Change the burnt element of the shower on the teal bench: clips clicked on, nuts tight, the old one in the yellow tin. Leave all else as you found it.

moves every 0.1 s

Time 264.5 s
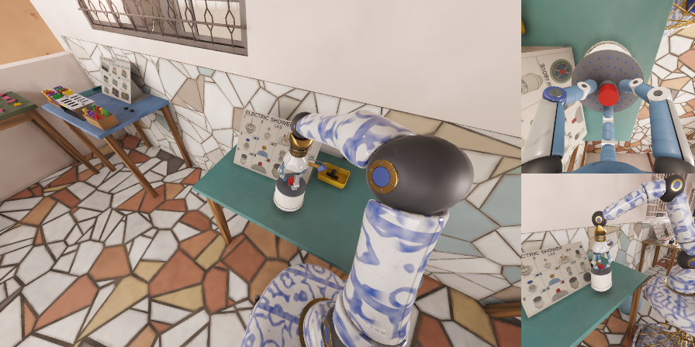C549 R530635362500600500421500439038t500472647i523513646m477513647e544542288

R500499500501450500500
R500500499500468500500
R500500500500488500500
hold
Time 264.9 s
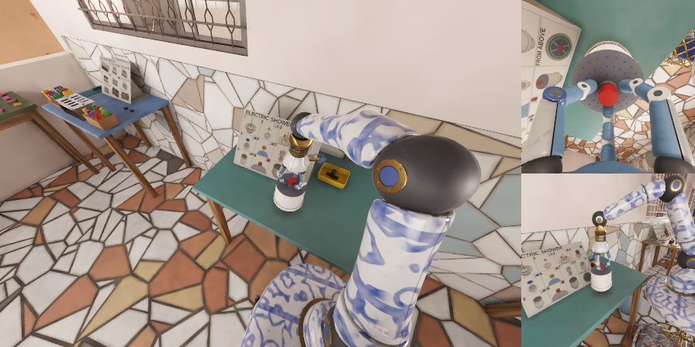C549 R530635362500600500450500413038t500472647i523513646m477513647e546542288

hold
Rt500503500i498499500m503498500
Rt500506500i496498500m505497500
hold
Rt500506500i496498500m505497500
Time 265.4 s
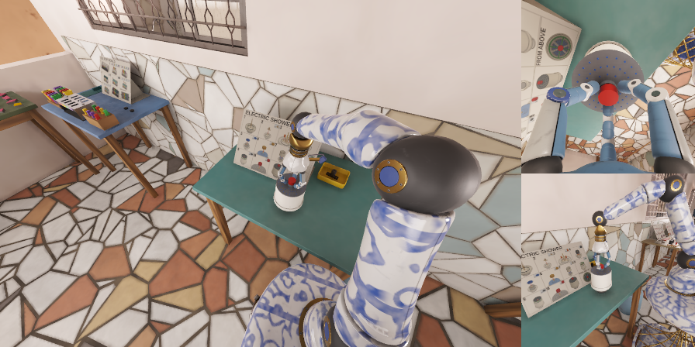C549 R530635362500600500450500413030t500477647i521512646m481511647e546542288

Rt500506500i496498500m505497500
Rt500506500i496498500m501499499
Rt500503498i496498498m505497497
Rt500509495i489493494m513492493
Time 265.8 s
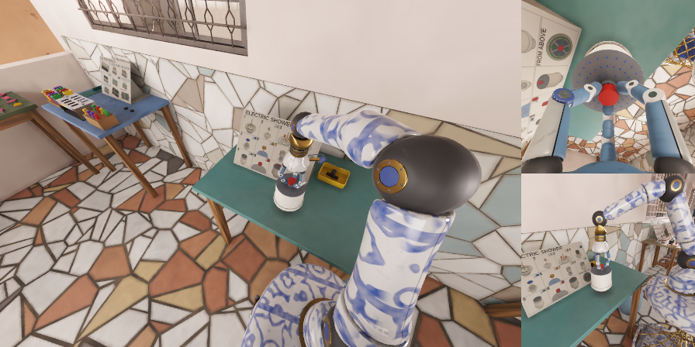C549 R530635362500600500450500413025t500481647i518511647m482511647e546542288

Rt500512494i486491492m517490491
hold
R500499500500504500500
R500499500500523500500i487493493m515491492
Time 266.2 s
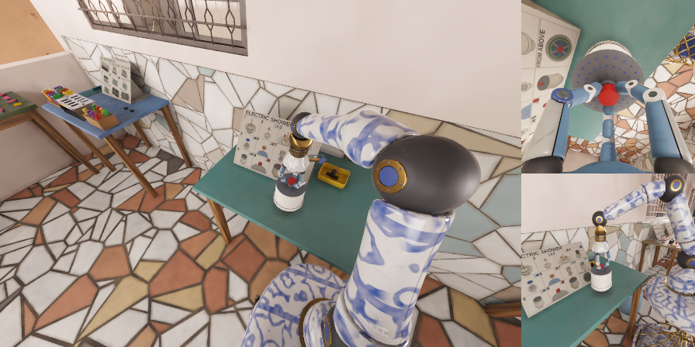C549 R530635362500600500444500417023t500481646i518510646m483511646e546542288

R500500500500543500500i486493493
R500500499500552500500i485493493m515489492
R500499499500554500500t500514493i483491491m517488490
R500500500499554500500t500515493i481490490m519487489
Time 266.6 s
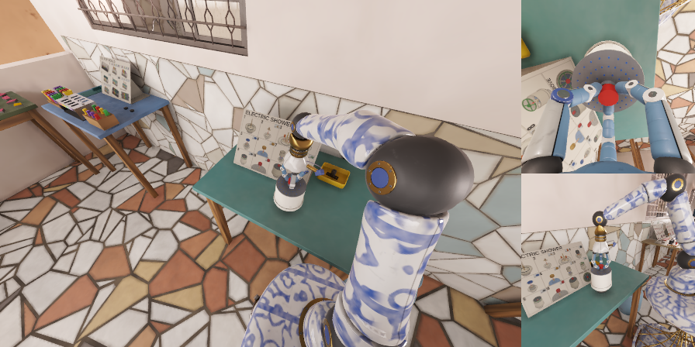C549 R530635362500600500402500479023t500481646i518510646m483510646e543541287

R500500500499554500500t500516492i480490489m520487488
R500500500500555500500
R500500500500554500500
R500500500500554500500
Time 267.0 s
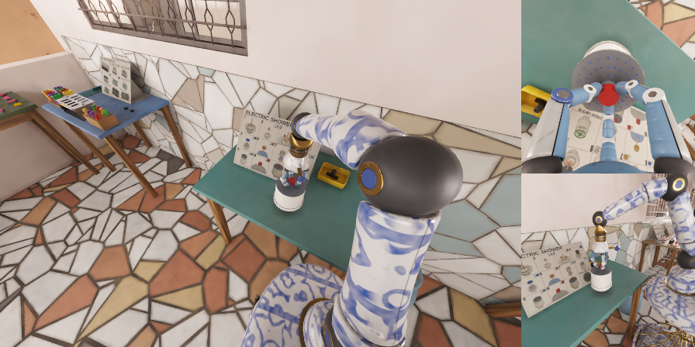C549 R530635362500600500418500557023t500482646i518510646m484510646e540541287

R500500500500553499500
R500500500500554500500
R500500500500555500500
R500500500499555500500e489500500
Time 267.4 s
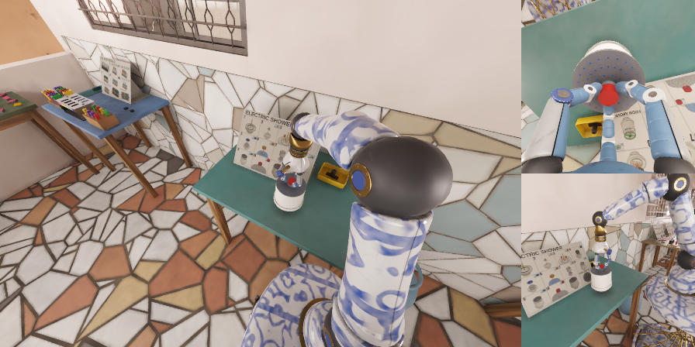C549 R530635362500600500483500599023t500482646i518510646m484510646e538541287

R500500500499554500500
R500500500500555500500
R500500500500555499500
R500500500500554499500m519486488
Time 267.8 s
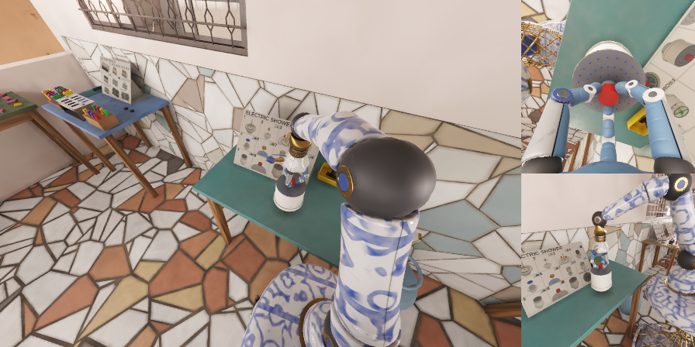C549 R530635362500600500560500580023t500481646i518510646m484510646e534542287

R500500500500555500500
R501500500500555500500
R501500500500554499500
R500500500500554499500
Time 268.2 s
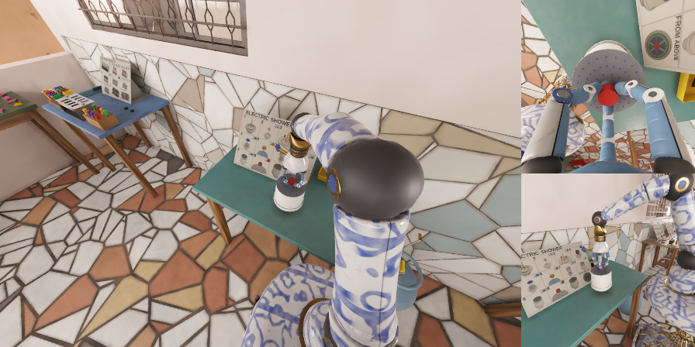C549 R530635362500600500599500511023t500481646i517510646m483510646e531542286

R500500500500554500500
R500500500500554500500
R500500499500555499500
R500500499500555499500
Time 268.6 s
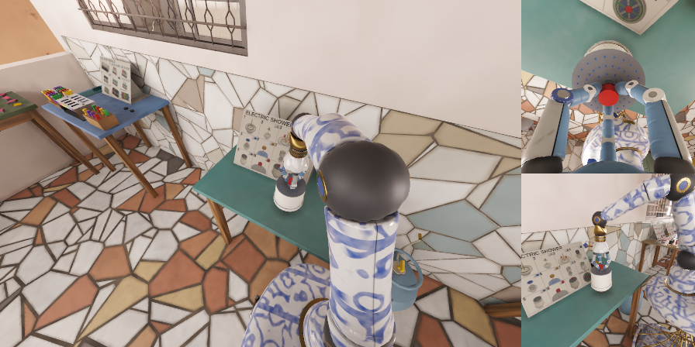C549 R530635362500600500576500435023t500481646i517510646m483510646e527542286

R501500500500550499500
R501500500500532500500
hold
R500500499t500514494i484492492m516488491
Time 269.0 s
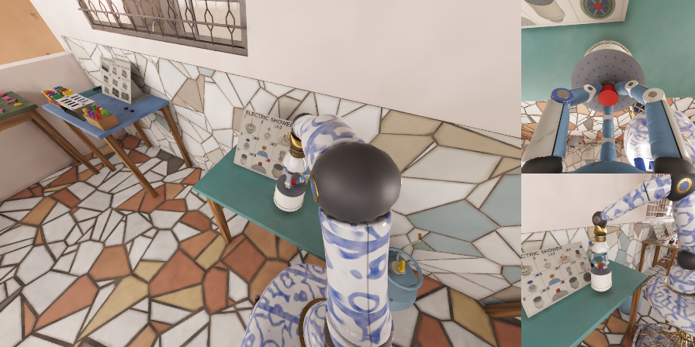C549 R530635362500600500547500412023t500481646i517510646m483510646e525543286

Rt500512494i486493493m514489492
Rt500510496i488494495m512491494
Rt500504498i496498498m504497498
R500500500t500500499i500501500m500501500
Rt500499500i501501500m499501500
Rt500499500i501501500m499501500
Rt500498500i502501500m498501500
Rt500494500i504503500m495503500
Ri504503500
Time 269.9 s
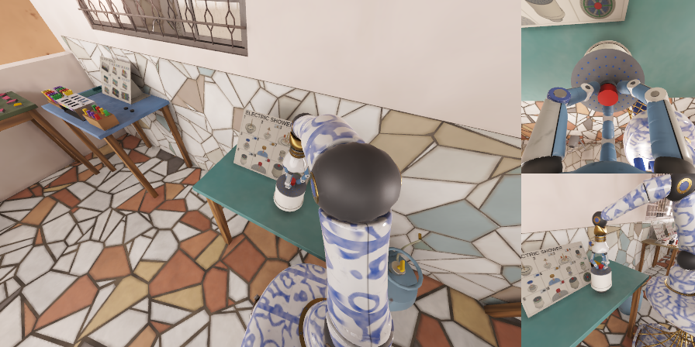C549 R530635362500600500547500412031t500477647i521512646m480512647e525543286

Ri502501500
Ri501500500
hold
hold
R500499500500497500500
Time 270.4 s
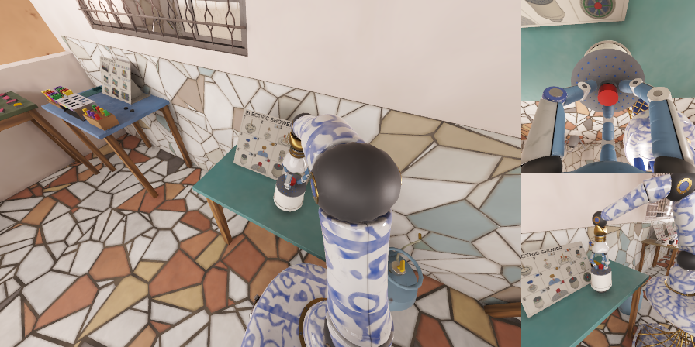C549 R530635362500600500547500412038t500473647i523513646m477514647e525543286

R500499500500478500500
R500500500500457500500
R501500500500447500500
R501499500500446501500
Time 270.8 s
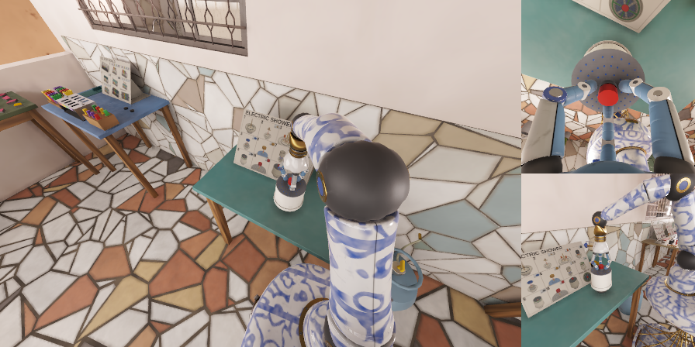C549 R530635362500600500585500448038t500473647i523513646m476514647e527542286

R500499500500446501500
R500500500500446500500
R500500500500446500500
R500500500500446501500
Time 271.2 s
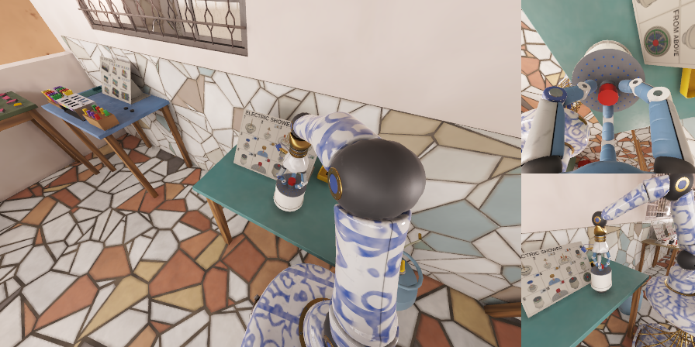C549 R530635362500600500597500525038t500473647i523513646m476514647e531542286

R500500500500446501500
R501500500500446500500
R500499500500446500500e504500500
R500499500500446501500
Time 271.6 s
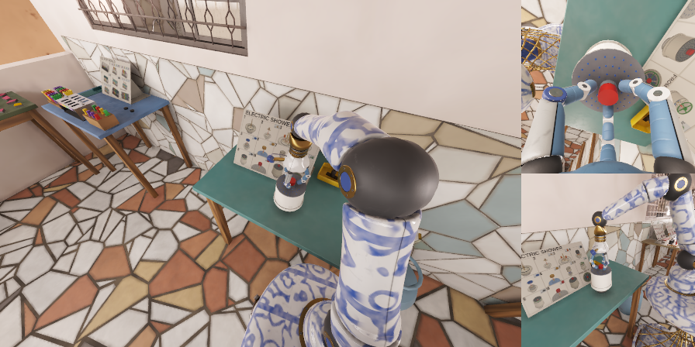C549 R530635362500600500548500588038t500473647i523513646m476514647e534542287

R500500500500446501500
R501500500500445500500
R500500500500446500500
R500500500500446500500
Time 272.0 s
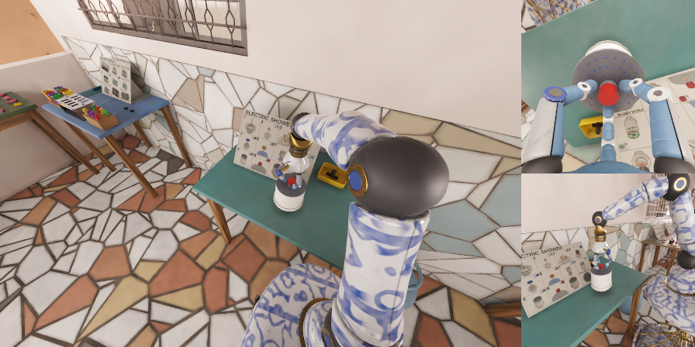C549 R530635362500600500470500596038t500473647i523513646m476514647e537541287

R500500500500445500500
R500500500500446501500
R500500500500446501500
R500500500500446500500
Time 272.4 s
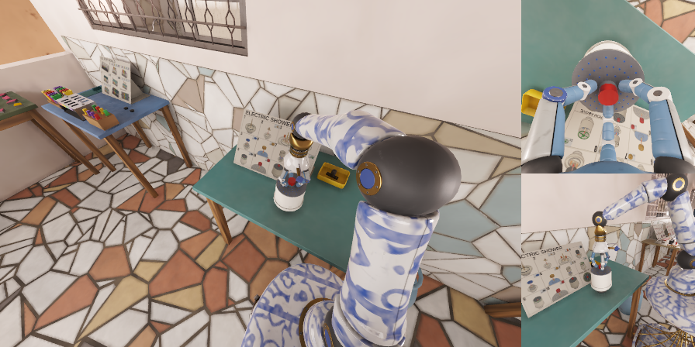C549 R530635362500600500410500544038t500473647i523513646m476514647e541541287

R500499499500446500500
R500499500500446500500
R500500500500445500500
R500500500500446500500
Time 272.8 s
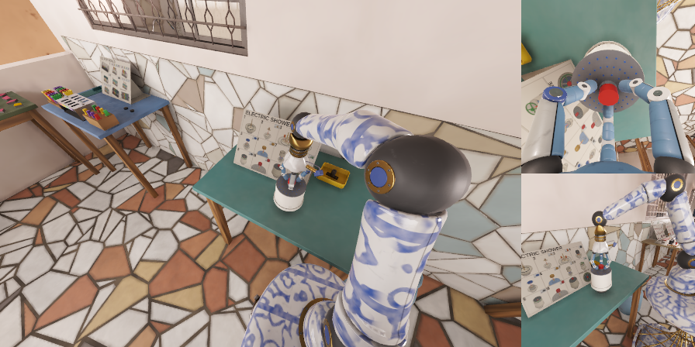C549 R530635362500600500406500466038t500473647i523513646m476514647e544542288

R500500500500445500500
R500499500500449501500e504500500
R500499500500468501500
R500500499
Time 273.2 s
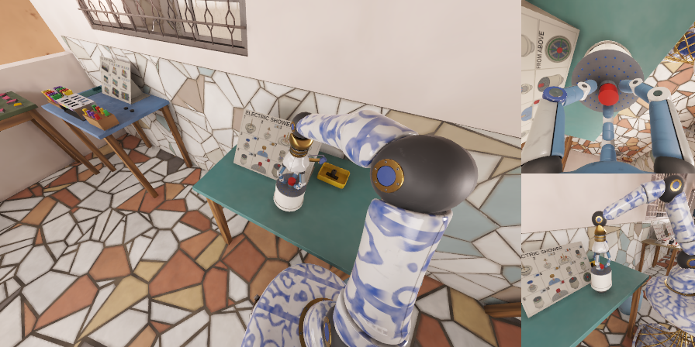C549 R530635362500600500449500414038t500473647i523513646m476514647e546542288

hold
hold
Rt500503500i498499500m503498500
Rt500505500i496498500m505497500
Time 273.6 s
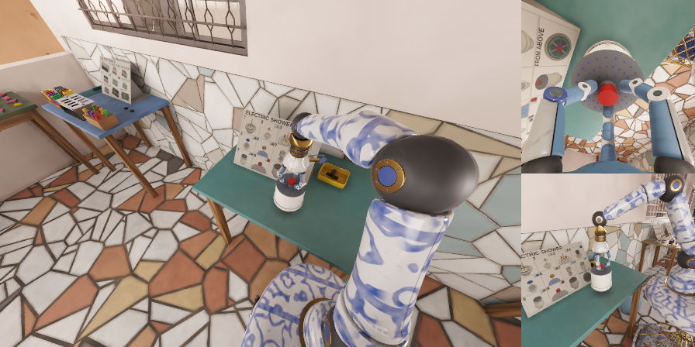C549 R530635361500600500450500414035t500474647i522513646m478513647e546542288

Rt500505500
Rt500505500i496498500m505497500
Rt500505500i496498500m505497499
Rt500503500i496498500m501499499
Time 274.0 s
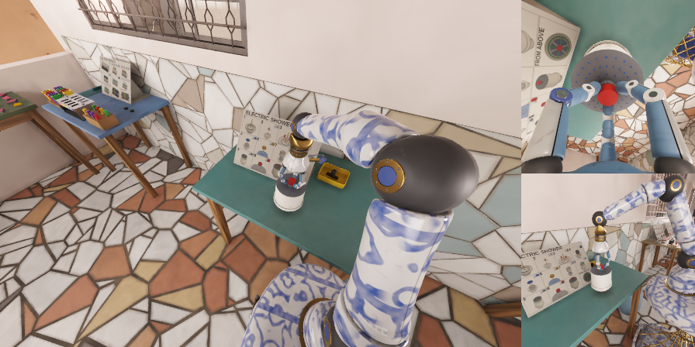C549 R530635362500600500450500414026t500479647i518511647m481511647e546542288

Rt500500499i496498500
Rt500505498i496497498m507496497
Rt500511495i489493494m515491493
Rt500514495i487492493m517490492
R500499500500503500500
R500499500500522500500t500512495
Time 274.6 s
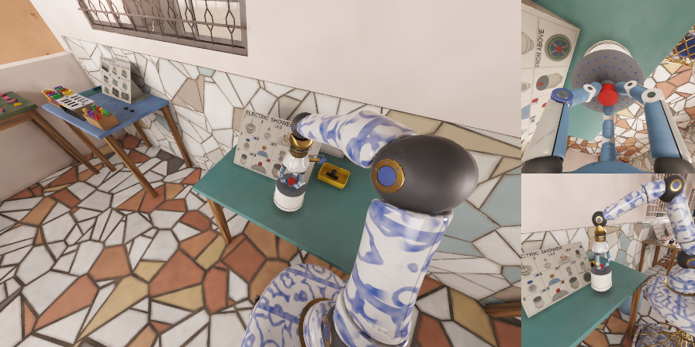C549 R530635362500600500445500416023t500481647i517510646m483511647e546542288

R500499500500543499500i487492493
R500500500500553499500t500513494i486492492m516489491
R500500500500554500500t500514493i484491491m518488490
R501499500500554500500t500516492i481490489m519487489
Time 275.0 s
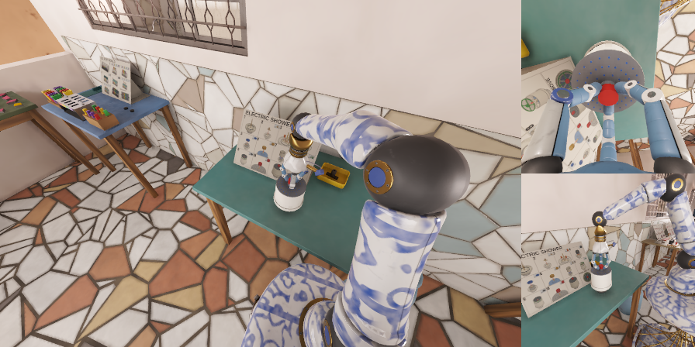C549 R530635362500600500402500478023t500481646i517510646m483511647e543542288

R500499500500555500500i480489488m520486488
R500500500500555500500
R500500500500554500500
R500499500499554500500
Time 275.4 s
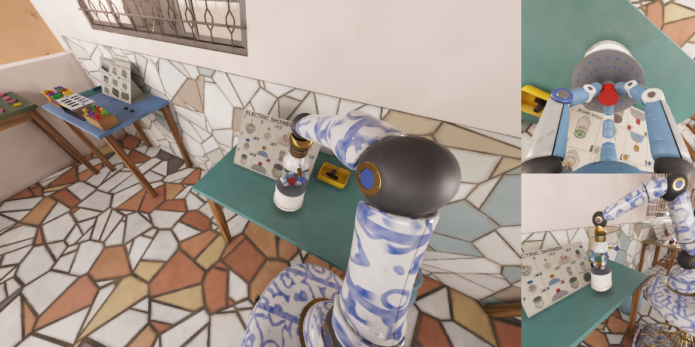C549 R530635362500600500417500556023t500481646i517509646m483511646e540541287

R500499500499554500500
R500500500500554499500
R500500499500554499500
R500500500500555500500
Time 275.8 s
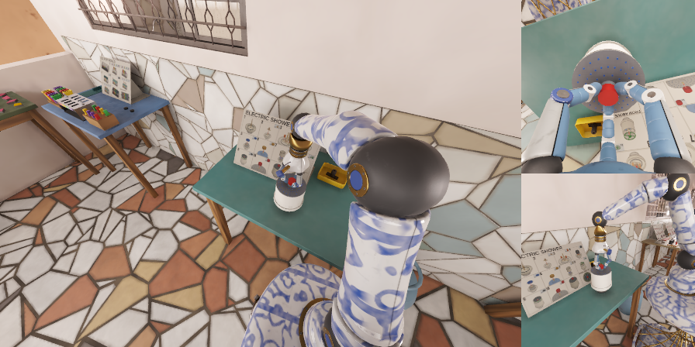C549 R530635362500600500484500599023t500481646i517510646m483510646e537541287

R500500500500554500500
R500500500500554500500
R500500500500554500500
R500500500500554500500
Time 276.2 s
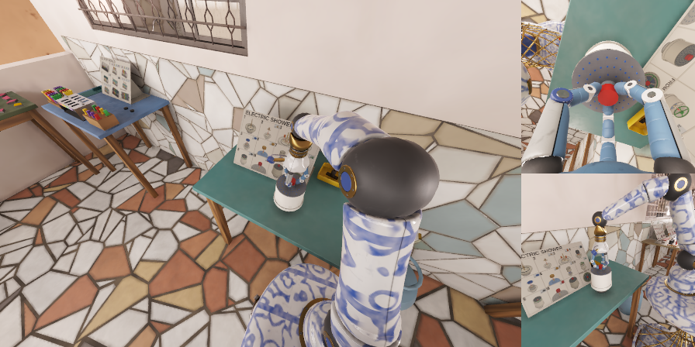C549 R530635362500600500560500580023t500481646i517509646m483510646e534542287

R500500500500554499500
R500500500500555499500
R500500500500554500500
R500500500500555500500e489501499
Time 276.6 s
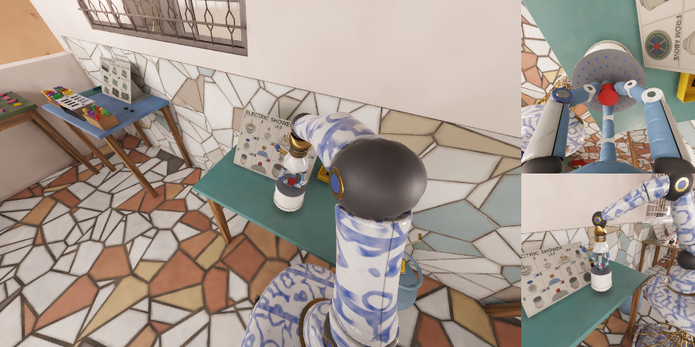C549 R530635362500600500599500512023t500481646i517509646m483511646e531542286

R500500500500554500500i480491489m519486489
R500500500500555499500t500515493i481492490m516487490
R500500500500554499500t500513494i483494491m514487492
R501500500500554499500t500512495i484495493m511489493
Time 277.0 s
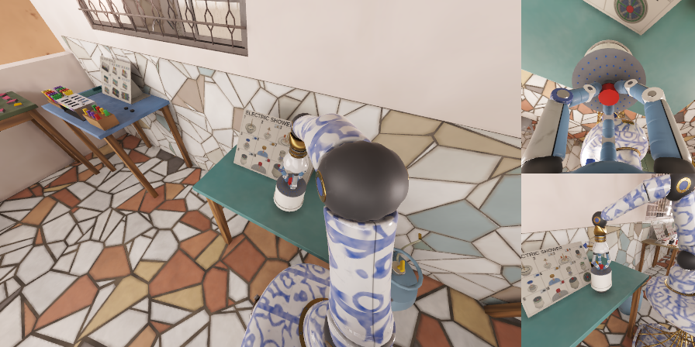C549 R529635362500600500577500436023t500481646i519508646m484510646e527542286

R501500500500552500500t500513494i481495491m513488492
R502500500500532500500t500515493i477495489m514488491
R501500499500513500500t500516492i476498488m516483489
R500500499i476500489m516481489
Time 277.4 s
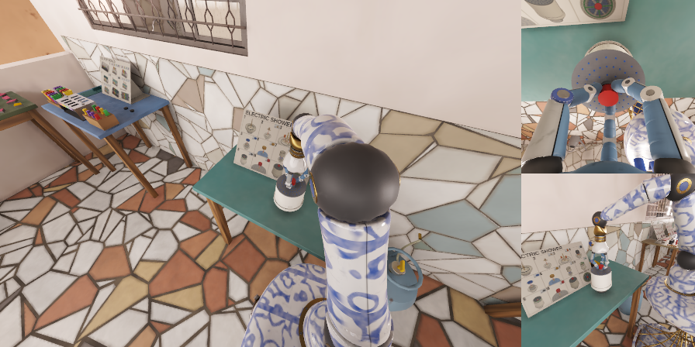C549 R530635362500600500546501411022t500482646i518503645m485513646e525543286

Ri476502489
Rt500512494i482498492m514488492
Rt500504498i494500498m504495498
Rt500499500i501500500m499500500
Rt500499500i501501500
Rt500499500i501502500m498500500
Rt500498500i501502500m498501500
Rt500495500i504505500m494502500
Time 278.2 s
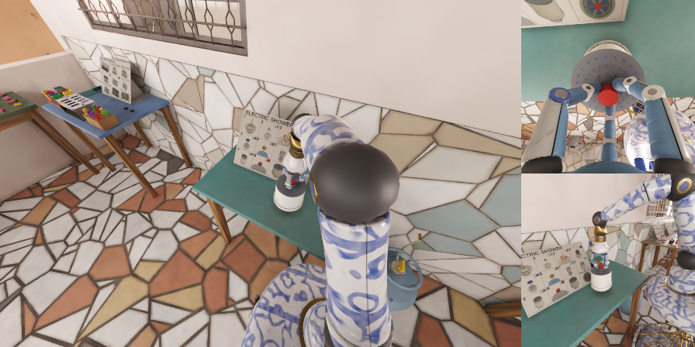C549 R530635362500600500546500411027t500478647i521504645m483514647e525543286

Rt500487500i508510501m489504500
Rt500484500i512513501m485505500
Rt500483500i514513501m484507500
Rt500484500i515512500m483508500
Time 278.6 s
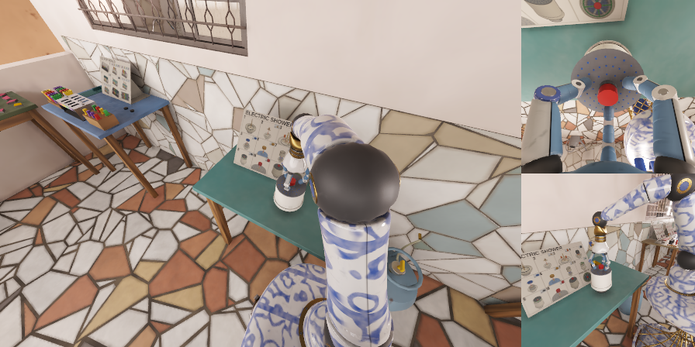C549 R530635362500600500546500411058t500462647i532517647m469519647e525543286

Rt500485500i514510500m485508500
Rm490505500
Ri505503500
hold
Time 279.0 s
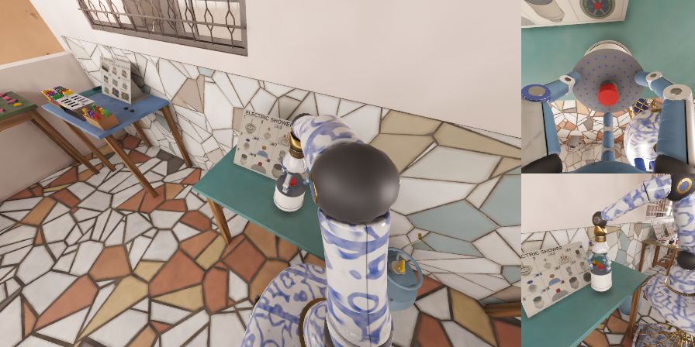C549 R530635362500600500547500411089t500447647i546526647m455526647e525543286

hold
hold
R500499500
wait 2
R500498500
R500494500
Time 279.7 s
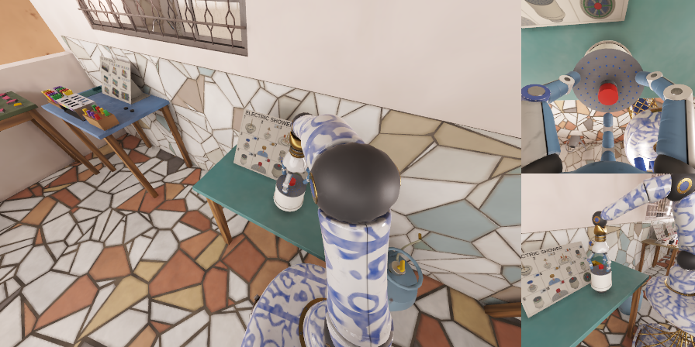C549 R530635362500600500547500411089t500447647i546526647m454526647e525543286

R500488500
R501480499
R501473498
R501464494
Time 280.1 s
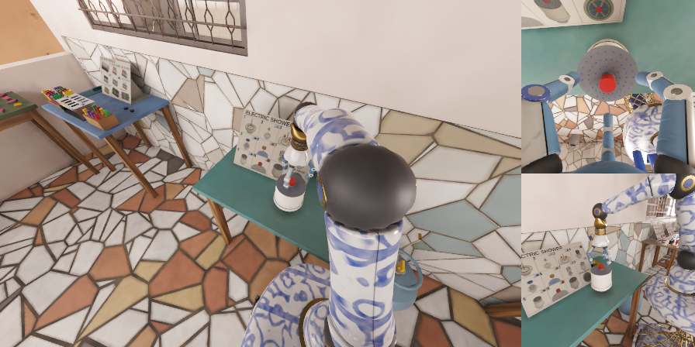C549 R530625361500600501547501411089t500447647i546526647m454526647e526541283

R502457488
R503458481
R503465476
R503474478
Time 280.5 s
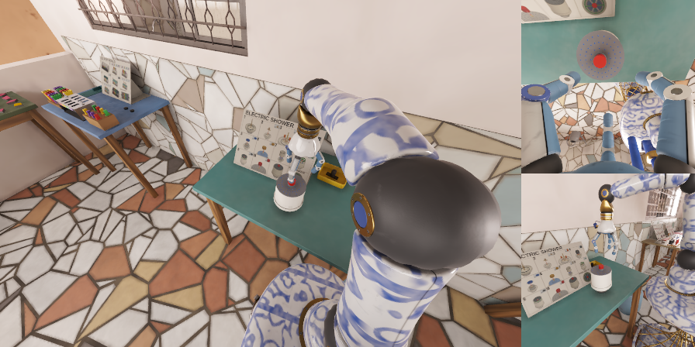C549 R531608353499600501547501411089t500447647i546526647m454526647e531536273

R502483483
R501492491
R500498497
hold
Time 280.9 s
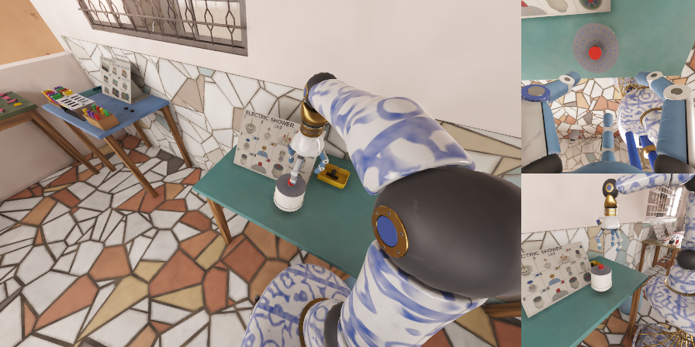C549 R531605349500600500546501411089t500447647i546526647m454526647e534535268

R500500500
hold
hold
hold
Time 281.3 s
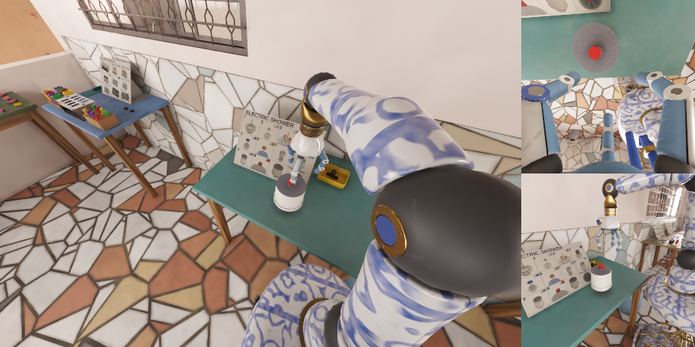C549 R531605349500600500546500411089t500447647i546526647m454526647e534535268

hold
hold
hold
hold
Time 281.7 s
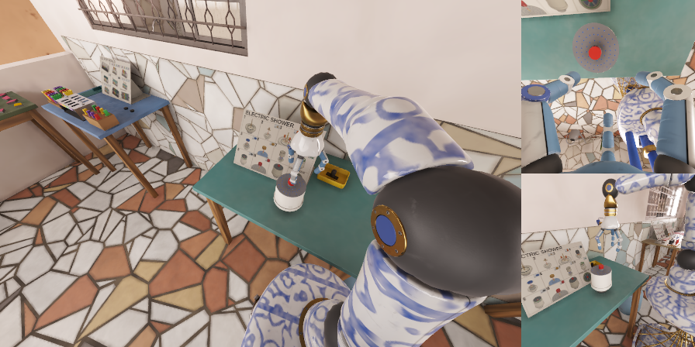C549 R531605349500600500546500411089t500447647i546526647m454526647e534535268

done
